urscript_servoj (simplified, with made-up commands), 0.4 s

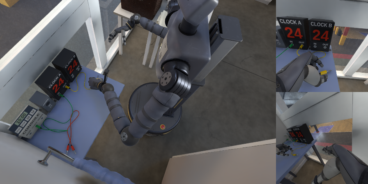R joints -16 19 23 106 79 -67 0, 417 -269 91, 5 81 -58, 100 -7 0, 96, tips 15 -12 123, 21 106 124, 4 106 125, -13 107 122, -28 104 102. L joints 32 41 -69 105 14 -35 94, 497 45 54, 4 -64 -77, -100 -6 0, 14, tips 15 -26 124, 15 -68 125, 6 -43 74, -10 -41 66, -21 -39 60. Torso joints 634. Base. Camera 232 559 1052, -2 -42 -91, -99 -14 9
right: servoj([-0.2728, 0.3313, 0.3984, 1.8526, 1.3776, -1.1640, -0.0077])
right: rq_move(0)
right: set_thumb([0.015, -0.012, 0.123])
right: set_index([0.021, 0.106, 0.124])
right: set_middle([0.004, 0.106, 0.125])
right: set_ring([-0.013, 0.107, 0.122])
right: set_little([-0.028, 0.104, 0.102])
left: servoj([0.5590, 0.7164, -1.1965, 1.8248, 0.2465, -0.6082, 1.6416])
left: rq_move(217)
left: set_thumb([0.015, -0.026, 0.124])
left: set_index([0.015, -0.068, 0.125])
left: set_middle([0.006, -0.043, 0.074])
left: set_ring([-0.010, -0.041, 0.066])
left: set_little([-0.021, -0.039, 0.060])
set_torso([0.634])
set_base([0.000, 0.000, 0.0000])

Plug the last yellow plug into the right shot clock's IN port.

left: servoj([0.5546, 0.6936, -1.2049, 1.7624, 0.2460, -0.5612, 1.6245])
left: set_index([0.015, -0.069, 0.126])
left: set_ring([-0.010, -0.041, 0.065])
left: set_little([-0.021, -0.040, 0.060])
set_base([0.000, 0.000, -0.0006])
